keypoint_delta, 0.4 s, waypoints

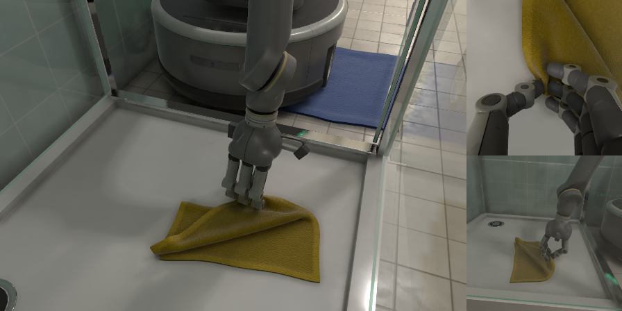R 35 603 529, -8 99 -15, -47 -17 -86, 4, tips 0 -12 173, 30 13 177, 0 16 177, -30 13 176. Camera 668, 0 68 73, 100 1 0

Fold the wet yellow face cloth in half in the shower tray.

R500490496499499497508500502t500502500i500499500m500496499r500499500
